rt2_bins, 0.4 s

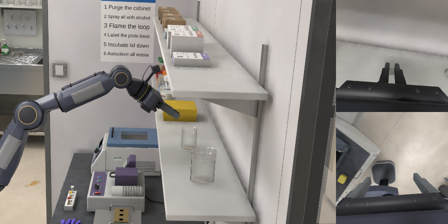R 420 -200 1239, 0 0 -100, 0 -100 0, 110. L 405 738 1420, 53 63 -56, 76 -65 0, 13. Camera 1479 -525 1904, -63 72 -28, 74 67 4

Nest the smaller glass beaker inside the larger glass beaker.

0 128 128 128 128 128 128 0 137 136 124 131 124 135 226
